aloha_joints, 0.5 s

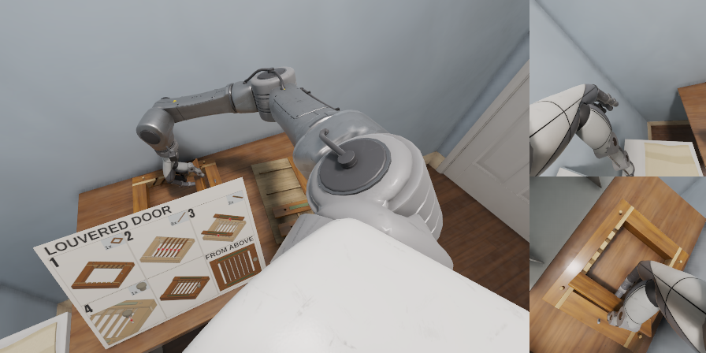R joints 57 54 -68 73 -103 79 154, 586 -336 71, -37 -56 -74, 41 61 -67, 17, tips 15 28 134, 16 73 135, 7 48 68, -11 46 60. L joints 82 79 -38 119 86 -98 58, 583 305 578, 0 0 -100, -100 0 0, 104, tips 9 10 133, 25 -112 135, 6 -113 135, -11 -113 131. Torso joints 876. Base. Head -54 50. Camera 102 -62 691, 38 -52 -77, -81 -59 0
[1.434, 1.381, -0.658, 2.078, 1.505, -1.705, 1.016, 1.00, 0.009, 0.010, 0.133, 0.025, -0.112, 0.135, 0.006, -0.113, 0.135, -0.011, -0.113, 0.131, 0.999, 0.939, -1.194, 1.267, -1.794, 1.372, 2.685, 0.16, 0.015, 0.028, 0.134, 0.016, 0.073, 0.135, 0.007, 0.048, 0.068, -0.011, 0.046, 0.060, 0.876, 0.000, 0.000, 0.000, -0.941, 0.870]

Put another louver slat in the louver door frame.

[1.434, 1.381, -0.658, 2.078, 1.505, -1.705, 1.016, 1.00, 0.009, 0.010, 0.133, 0.025, -0.112, 0.135, 0.006, -0.113, 0.135, -0.011, -0.113, 0.131, 0.987, 0.916, -1.203, 1.234, -1.805, 1.358, 2.666, 0.02, 0.014, 0.039, 0.132, 0.018, 0.062, 0.132, 0.007, 0.048, 0.069, -0.011, 0.045, 0.061, 0.877, 0.000, 0.000, 0.000, -0.939, 0.869]
